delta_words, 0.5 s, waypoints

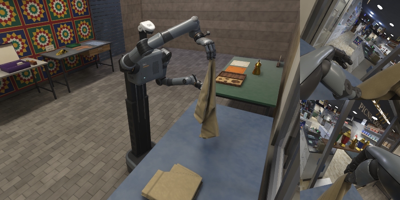R 362 364 1149, 27 89 -36, 17 -41 -89, 0, tips 16 40 124, 24 54 126, 6 51 127, -13 48 120. L 427 730 1356, -6 27 -96, -100 0 6, 62, tips 17 -7 124, 27 -86 125, 6 -86 125, -16 -86 121. Base. Camera 1071, -2 49 87, 100 5 0

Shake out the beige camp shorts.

R right 5 up 5 away 11 tipaway 2 cw 16t507538480i498478489m500486492r500501500 L left 22 up 6 away 3 ccw 3 open 1t500500500i500500500m500500500r499500500
